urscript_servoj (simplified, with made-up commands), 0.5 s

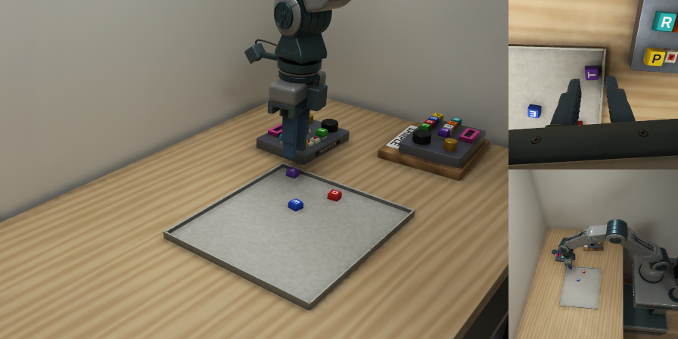R joints -10 41 -17 95 16 47 -21, 609 -19 877, 0 0 -100, 11 -99 0, 27. Torso joints 501. Base. Camera 81 780 1318, 54 -71 -45, -79 -62 2
servoj([-0.1781, 0.7171, -0.3022, 1.6511, 0.2753, 0.8137, -0.3582])
rq_move(193)
set_torso([0.501])
set_base([0.000, 0.000, 0.0000])

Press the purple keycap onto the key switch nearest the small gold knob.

servoj([-0.1851, 0.7358, -0.3079, 1.6468, 0.2873, 0.8092, -0.3187])
set_base([0.000, 0.000, -0.0003])
